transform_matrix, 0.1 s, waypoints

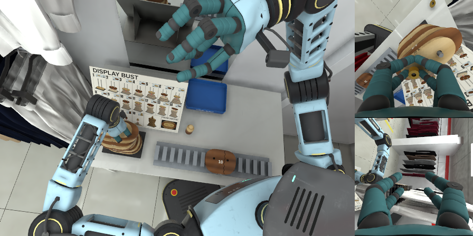R 365 142 767, -12 96 -25, -2 25 97, 44, tips 19 -30 131, 19 30 131, -19 30 131, -19 -30 131. L 447 296 269, 0 0 -100, 93 36 0, 0, tips 19 7 127, 19 -5 126, -19 -17 130, -19 17 130. Base. Camera 203 226 1006, 28 -20 -94, -35 -93 9
right matrix: -0.993 -0.015 -0.116 0.365 -0.116 0.255 0.960 0.142 0.015 0.967 -0.255 0.767; gripper: 0.044; thumb: 0.019 -0.030 0.131; index: 0.019 0.030 0.131; middle: -0.019 0.030 0.131; ring: -0.019 -0.030 0.131
left matrix: -0.356 0.934 0.000 0.447 0.934 0.356 -0.002 0.296 -0.002 -0.001 -1.000 0.269; gripper: 0.000; thumb: 0.019 0.007 0.127; index: 0.019 -0.005 0.126; middle: -0.019 -0.017 0.130; ring: -0.019 0.017 0.130
base: 0.000 0.000 0.000

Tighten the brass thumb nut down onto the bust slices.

right matrix: -0.992 -0.015 -0.123 0.365 -0.123 0.257 0.959 0.142 0.017 0.966 -0.257 0.767; gripper: 0.045
left matrix: -0.337 0.942 0.004 0.448 0.942 0.337 -0.001 0.295 -0.002 0.003 -1.000 0.270; thumb: 0.019 0.003 0.125; index: 0.019 0.001 0.123; middle: -0.019 0.004 0.121; ring: -0.019 -0.003 0.121
